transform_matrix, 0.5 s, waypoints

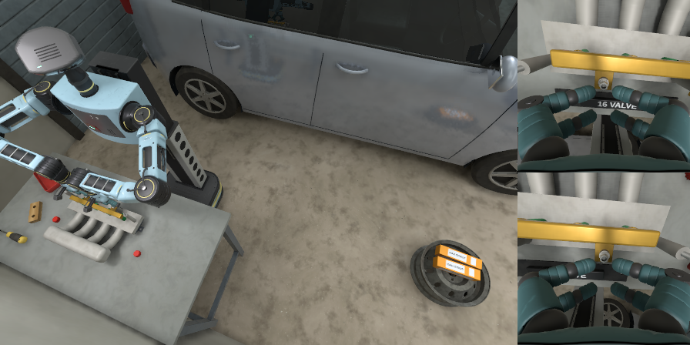R 343 -82 942, 0 0 -100, 7 -100 0, 18, tips 19 -17 109, 19 17 109, -19 16 109, -19 -16 109. L 346 69 942, 0 0 -100, 7 -100 0, 18, tips 19 17 109, 19 -17 109, -19 -17 109, -19 17 109. Base. Camera 501 870 1950, -42 -21 -88, -33 94 -6
right matrix: 0.998 0.068 0.004 0.343 0.068 -0.998 -0.002 -0.082 0.004 0.002 -1.000 0.942; gripper: 0.018; thumb: 0.019 -0.017 0.109; index: 0.019 0.017 0.109; middle: -0.019 0.016 0.109; ring: -0.019 -0.016 0.109
left matrix: 0.998 0.068 0.003 0.346 0.068 -0.998 0.001 0.069 0.003 0.000 -1.000 0.942; gripper: 0.018; thumb: 0.019 0.017 0.109; index: 0.019 -0.017 0.109; middle: -0.019 -0.017 0.109; ring: -0.019 0.017 0.109
base: 0.000 0.000 0.000

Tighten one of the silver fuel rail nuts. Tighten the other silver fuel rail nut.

right matrix: 0.537 0.844 0.002 0.354 0.844 -0.537 0.002 -0.094 0.003 0.000 -1.000 0.963; middle: -0.019 0.016 0.108; ring: -0.019 -0.016 0.108
left matrix: 0.536 0.844 0.000 0.357 0.844 -0.536 0.002 0.058 0.002 -0.001 -1.000 0.963; thumb: 0.019 0.018 0.109; middle: -0.019 -0.016 0.109
